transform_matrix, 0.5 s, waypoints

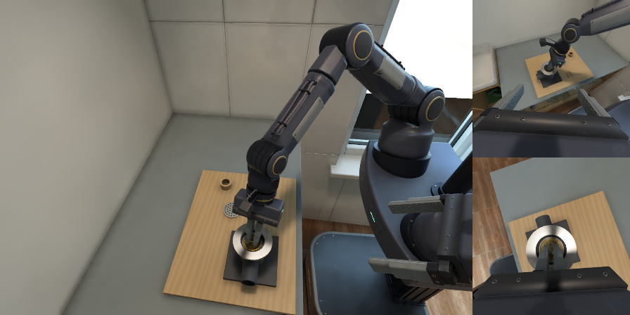R 513 184 121, 11 37 -92, 96 -29 0, 8. L 298 278 355, 66 -33 -68, -49 -87 -5, 110. Camera 499 498 735, 10 -69 -71, -99 -10 -4
right matrix: 0.264 0.958 0.107 0.513 0.884 -0.285 0.371 0.184 0.386 -0.004 -0.922 0.121; gripper: 0.008
left matrix: 0.572 -0.488 0.659 0.298 -0.367 -0.871 -0.326 0.278 0.733 -0.055 -0.678 0.355; gripper: 0.110

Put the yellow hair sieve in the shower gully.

right matrix: 0.264 0.959 0.105 0.513 0.885 -0.284 0.369 0.184 0.383 -0.004 -0.924 0.112; gripper: 0.023
left matrix: 0.572 -0.488 0.660 0.298 -0.368 -0.871 -0.326 0.278 0.734 -0.056 -0.677 0.355
